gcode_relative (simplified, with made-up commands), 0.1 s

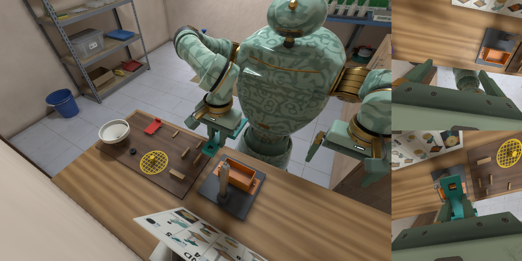R 563 -26 297, -1 0 -100, 4 -100 0, 23. L 481 264 301, 0 0 -100, 0 -100 0, 110. Base. Camera 869 161 719, -52 -45 -72, -60 80 -7

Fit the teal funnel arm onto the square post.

T1 G91 G1 X-1.7 Y9.8 Z-1.9 A0.0 B0.0 C0.0 S15.5
